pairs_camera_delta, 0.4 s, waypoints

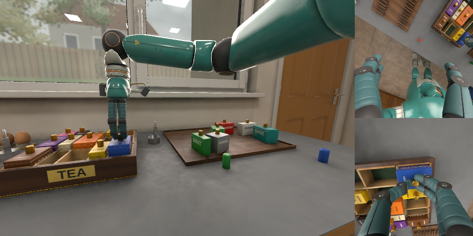R -160 41 371, 0 100 10, 26 9 -96, 3, tips 0 -10 145, 12 9 146, -12 11 147. L -377 -218 36, 0 99 16, 69 -12 71, 126, tips 0 75 145, 12 -74 147, -12 -74 147. Base. Head -46 9. Camera 206, 0 -99 -16

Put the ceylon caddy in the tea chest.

R: position x=+0 y=+12 z=+2 rotation rx=+0.1 ry=+0.1 rz=+0.0 grip=+5 thumb thumb_x=+0 thumb_y=-5 thumb_z=+0 index index_x=+0 index_y=+5 index_z=+0 middle middle_x=+0 middle_y=+4 middle_z=+0 | L: position x=+0 y=-1 z=+0 rotation rx=+0.1 ry=+0.0 rz=+0.0 | base forward=+0 left=+0 turn_left=+0.0
